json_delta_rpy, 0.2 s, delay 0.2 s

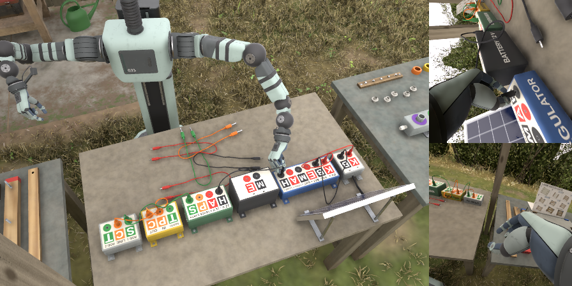R 350 -366 256, 5 53 -85, 99 -10 0, 14, tips 12 21 104, 13 58 105, 6 36 62, -8 34 55. L 552 563 85, 57 37 -73, -57 82 -3, 3, tips 10 -28 105, 14 -50 106, 5 -38 52, -9 -36 46. Base. Camera 1229 254 1238, -58 3 -81, 6 100 0

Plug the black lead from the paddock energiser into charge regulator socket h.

{"right": {"position": {"x": 0.2, "y": -0.5, "z": -0.2}, "grip": 0.18}, "left": {"position": {"x": 1.3, "y": 0.4, "z": 6.9}, "rotation": {"roll": 4.7, "pitch": 3.2, "yaw": 0.1}, "grip": 0.16, "thumb": {"thumb_x": 1.1, "thumb_y": 1.2, "thumb_z": -0.4}, "index": {"index_x": -0.1, "index_y": -0.9, "index_z": -0.5}, "middle": {"middle_x": 0.0, "middle_y": 0.5, "middle_z": 5.2}, "ring": {"ring_x": 0.0, "ring_y": 0.5, "ring_z": 2.0}}}
